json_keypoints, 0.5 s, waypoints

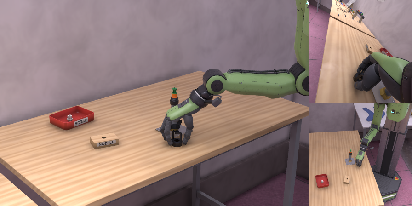R 456 -168 817, 5 0 -100, 100 -4 5, 30, tips 15 24 125, 24 68 126, 6 69 126, -10 40 66. Base. Camera 634 1298 1528, -7 -93 -37, -100 7 0
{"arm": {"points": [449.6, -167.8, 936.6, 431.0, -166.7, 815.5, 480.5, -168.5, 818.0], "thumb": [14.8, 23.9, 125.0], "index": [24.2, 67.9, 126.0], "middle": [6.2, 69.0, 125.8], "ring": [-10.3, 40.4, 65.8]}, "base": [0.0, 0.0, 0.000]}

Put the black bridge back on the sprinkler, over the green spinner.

{"arm": {"points": [449.7, -167.7, 936.6, 439.5, -167.0, 815.9, 472.1, -168.3, 817.5], "thumb": [16.8, 40.4, 120.4], "index": [23.1, 60.4, 123.9], "middle": [6.2, 62.4, 122.7], "ring": [-10.3, 40.4, 62.7]}}
